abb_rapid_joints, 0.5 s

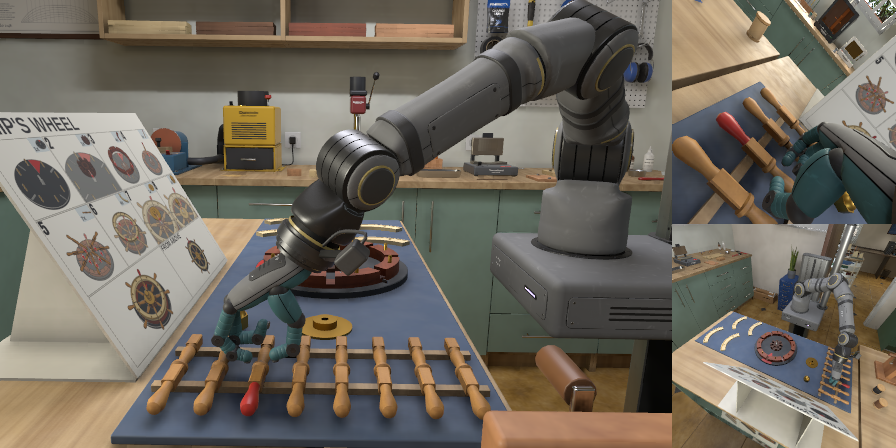R joints -64 56 -37 75 13 32 37, 529 339 21, -7 0 -100, 100 1 -7, 8, tips 15 25 91, 15 54 91, 5 37 62. Torso joints 578. Base. Camera 450 808 268, 1 -98 -21, -100 -2 1
MoveAbsJ [-64.2,56.0,-37.5,74.7,13.1,31.6,37.4], vmax, fine, tool0;
g_MoveTo 7.9;
Set_thumb [14.6,24.9,90.6];
Set_index [14.8,54.2,91.3];
Set_middle [5.4,36.6,62.2];
Set_torso [577.7];
Set_base [0.0,0.0,0.0];

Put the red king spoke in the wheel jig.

MoveAbsJ [-64.2,56.5,-37.3,74.9,13.2,30.9,37.6], vmax, fine, tool0;
g_MoveTo 3.1;
Set_thumb [14.6,29.9,90.5];
Set_index [14.8,49.2,91.3];
Set_middle [5.4,36.6,62.3];
